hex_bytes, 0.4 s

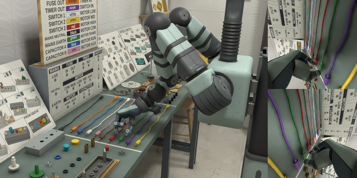R 112 538 1433, 22 81 55, -93 0 37, 10, tips 12 23 105, 13 55 105, 5 36 63, -9 34 56. L -31 538 1075, -24 81 -54, 92 1 -39, 11, tips 13 -23 104, 13 -56 105, 5 -37 63, -9 -34 56. Base. Camera 566, 1 32 95, 100 -3 0

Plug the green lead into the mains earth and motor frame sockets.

8748058A67ED80080DDE28008008008008008008008008008008008008717FF8AD7F08007F6DD2800800800800800800800800800800800800800800800
